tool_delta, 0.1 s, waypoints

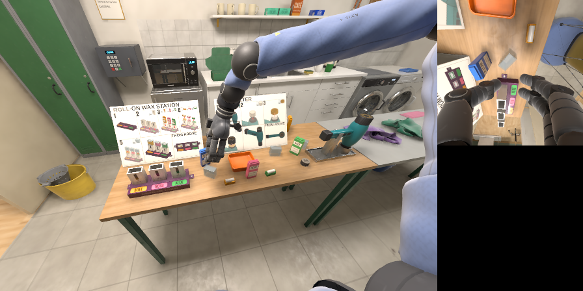R -38 405 447, -31 95 -6, 23 1 -97, 35, tips 0 -29 176, 15 28 178, -15 28 178. Base. Head -8 39. Camera 560, 0 63 78, 100 0 0

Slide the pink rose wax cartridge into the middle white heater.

R559512475500500503488t500504498i500496499m500496499 B500500500 E502500
